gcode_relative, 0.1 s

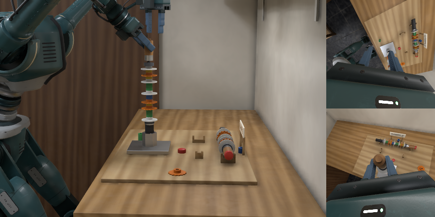R 447 8 365, 63 33 -70, 47 -88 1, 28. L 451 209 419, -2 2 -100, 82 -58 -2, 46. Base. Camera 608 -1625 453, -7 98 -18, 100 7 0

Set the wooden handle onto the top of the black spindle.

T1 G91 G1 X-0.9 Y0.0 Z0.0 A0.0 B0.0 C-3.6 S0.0
